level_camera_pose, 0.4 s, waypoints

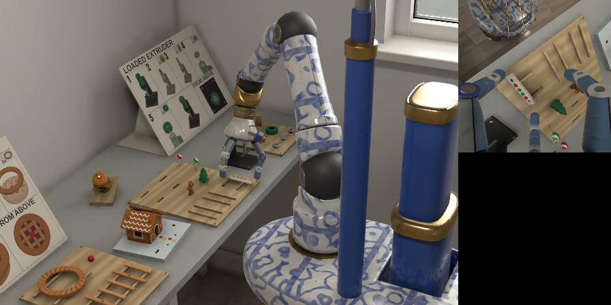R -22 1038 1818, -20 93 -31, -98 -19 6, 107, tips 0 -61 147, 53 31 147, -53 31 147. Base. Camera 1085, -2 48 88, 100 4 0
R494760704480593469402481506107t500500500i500500500m500500500 B500500500

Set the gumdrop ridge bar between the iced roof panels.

R493764702482593468402481502108
